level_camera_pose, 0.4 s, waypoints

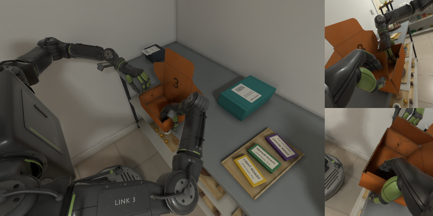R -11 588 414, -18 97 -14, -58 1 81, 63, tips 15 8 125, 21 85 125, 4 86 125, -13 86 122, -28 88 109. L -145 500 560, 29 88 -37, -85 41 32, 24, tips 16 -30 122, 21 -67 124, 4 -72 125, -13 -77 121, -28 -79 109. Base. Camera 1428, -5 75 65, 100 7 0
R497647354482597486442501581063t500500500i500500500m500500500r500500500l500500500 L464625390529588463415541532024t500500500i500500500m500500500r500500500l500500500 B500500500

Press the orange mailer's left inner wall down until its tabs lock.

R498650352482597482443505582062t500499500r495502502l500499500 L468631389524592470438538569046t499513502i501486502m500496501
